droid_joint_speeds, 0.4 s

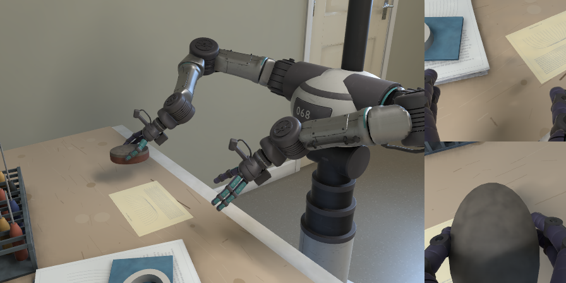R joints 115 53 47 106 39 59 9, 457 -294 84, 73 -32 -61, -40 -92 0, 57, tips 0 -36 96, 8 31 97, -8 33 97. L joints 114 37 60 114 49 36 -21, 421 50 117, 66 -42 -62, -57 -82 -6, 83, tips 0 50 96, 8 -49 97, -8 -49 97. Torso joints 209. Camera 808 587 513, -52 -75 -40, -82 58 -1

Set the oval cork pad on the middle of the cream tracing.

[-0.15, -0.62, 0.17, -0.08, 0.07, 0.04, 0.17, 0.49, 0.000, 0.000, 0.000, 0.000, 0.000, 0.000, 0.000, 0.000, 0.000, 0.00, 0.00, 0.00, 0.00, 0.00, 0.00, 0.00, 0.00, 0.000, 0.000, 0.000, 0.000, 0.000, 0.000, 0.000, 0.000, 0.000, 0.000]
